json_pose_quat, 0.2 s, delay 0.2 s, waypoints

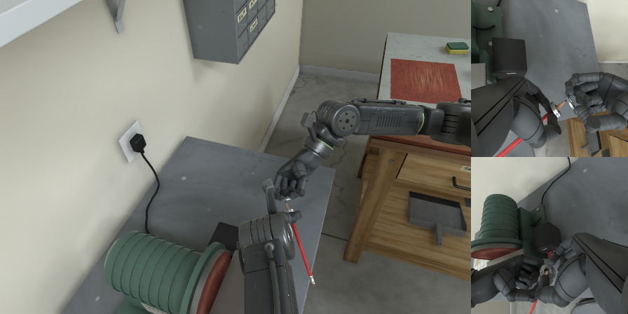R 446 -232 183, 4 96 -29, 72 -22 -66, 10, tips 15 22 91, 15 54 92, 5 37 57, -8 35 51, -18 34 46. L 432 -213 160, -59 -67 -45, -68 13 72, 0, tips 15 -29 90, 16 -45 92, 5 -38 54, -9 -35 49, -18 -35 44. Camera 431 153 719, 19 -66 -72, -98 -20 -8
{"right": {"position": [0.446, -0.232, 0.183], "rotation": [0.543, -0.742, -0.304, -0.248], "gripper": 0.010, "thumb": [0.015, 0.022, 0.091], "index": [0.015, 0.054, 0.092], "middle": [0.005, 0.037, 0.057], "ring": [-0.008, 0.035, 0.051], "little": [-0.018, 0.034, 0.046]}, "left": {"position": [0.432, -0.213, 0.160], "rotation": [0.524, 0.661, -0.536, -0.023], "gripper": 0.000, "thumb": [0.015, -0.029, 0.090], "index": [0.016, -0.045, 0.092], "middle": [0.005, -0.038, 0.054], "ring": [-0.009, -0.035, 0.049], "little": [-0.018, -0.035, 0.044]}}

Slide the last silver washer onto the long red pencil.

{"right": {"position": [0.445, -0.230, 0.180], "rotation": [0.544, -0.742, -0.304, -0.248], "gripper": 0.000, "thumb": [0.015, 0.026, 0.090], "index": [0.016, 0.048, 0.090], "middle": [0.005, 0.038, 0.055], "ring": [-0.008, 0.035, 0.049], "little": [-0.018, 0.035, 0.044]}, "left": {"position": [0.433, -0.213, 0.160], "rotation": [0.526, 0.662, -0.533, -0.025], "gripper": 0.002, "thumb": [0.016, -0.033, 0.089], "index": [0.017, -0.041, 0.089], "middle": [0.005, -0.037, 0.055], "ring": [-0.008, -0.035, 0.049], "little": [-0.017, -0.034, 0.044]}}
